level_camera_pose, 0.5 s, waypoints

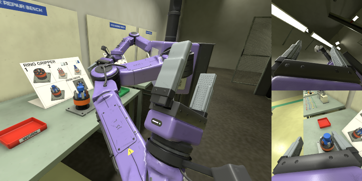R -233 191 751, -49 38 -78, -85 -1 53, 94. L 104 39 213, 31 -83 46, 74 52 42, 94. Base. Camera 432, 2 38 93, 100 -6 0
R442548438451538422415499553094 L526510303531417546574552542094 B500500500

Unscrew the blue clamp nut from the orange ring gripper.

L521533295591465524520584550094
